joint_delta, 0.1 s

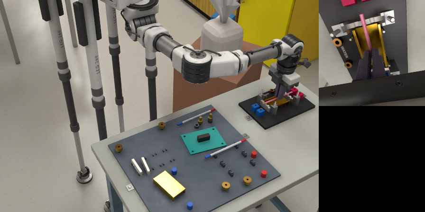R joints 18 94 -92 92 94 -88 -1, 728 257 49, 1 0 -100, 97 -26 1, 5. Torso joints 665. Base. Camera 1258 -885 1038, -54 52 -66, 70 72 0

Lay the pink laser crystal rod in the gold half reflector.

R500498499500498501500501
